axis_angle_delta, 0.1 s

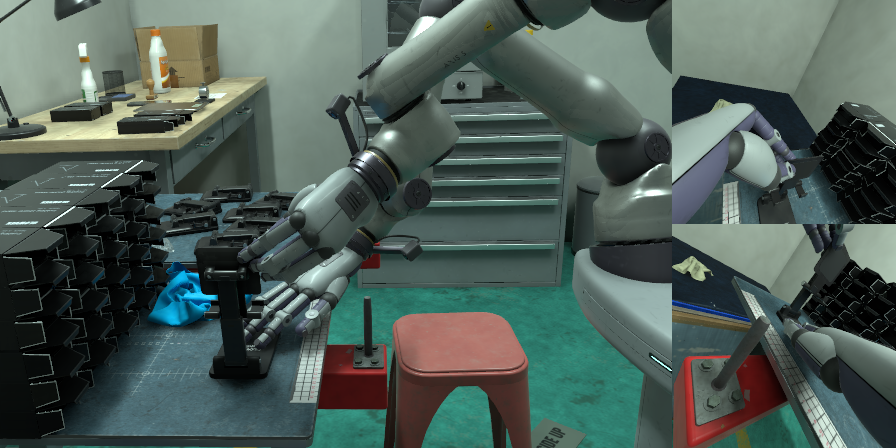R 566 -102 756, 20 11 -97, 83 51 23, 34, tips 61 114 81, 33 158 106, 5 171 110, -22 160 106. L 639 25 954, 77 -29 -57, -30 -95 8, 0, tips 15 -41 137, 23 -57 139, 5 -55 135, -12 -53 134. Camera 646 730 1225, -14 -94 -32, -99 16 -4

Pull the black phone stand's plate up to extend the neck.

right position: -0.7 -0.4 -1.4; rotation: -0.44 0.90 0.00 5.1; gripper: 1.9; thumb: 0.0 0.0 0.1; index: -0.1 -0.4 0.4; middle: 0.0 -2.2 2.1; ring: 0.0 -0.2 0.2
left position: 0.0 0.0 0.2; rotation: -0.03 -0.70 -0.71 0.2; thumb: 0.0 -0.2 0.0; index: 0.0 0.2 -0.1; ring: 0.0 0.0 0.0
